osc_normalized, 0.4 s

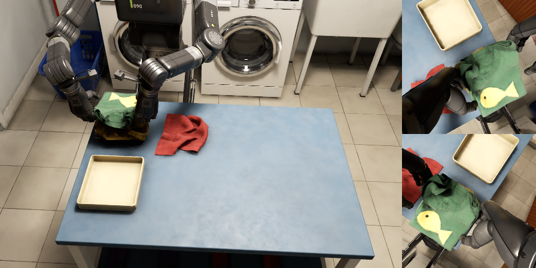R 555 -96 123, -73 17 -66, 68 16 -72, 42, tips 15 18 125, 21 75 125, 4 76 125, -13 76 121, -28 78 109. L 540 54 123, -68 -31 -66, -70 2 72, 42, tips 15 -18 124, 21 -75 125, 4 -76 125, -13 -75 122, -28 -78 109. Base. Camera 1505 367 1034, -68 -6 -73, -11 99 2

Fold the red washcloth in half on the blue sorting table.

[0.038, -0.035, 0.002, 0.005, -0.044, -0.012, 0.13, 0.000, 0.000, 0.000, 0.000, 0.000, 0.000, 0.000, 0.000, 0.000, 0.000, 0.000, 0.000, 0.000, 0.000, 0.000, 0.034, 0.037, 0.003, 0.007, -0.058, -0.001, 0.13, 0.000, 0.000, 0.000, 0.000, 0.000, 0.000, 0.000, 0.000, 0.000, 0.000, 0.000, 0.000, 0.000, 0.000, 0.000, 0.000, 0.000, 0.000]
